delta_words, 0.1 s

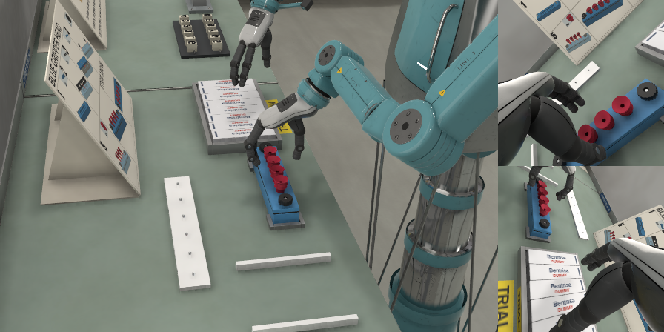R 31 672 1441, 0 100 0, -53 0 -85, 96, tips 15 -12 123, 21 106 124, 4 106 125. L 74 716 1154, 0 100 0, 98 0 18, 66, tips 15 -6 124, 21 -88 125, 4 -87 125. Base. Camera 805, 2 54 84, 100 -3 0

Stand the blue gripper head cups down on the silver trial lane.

R right 0 close 1t500500500i500500500 L down 5 tipaway 0 open 1t500500500i500500500m500500500 B500500500
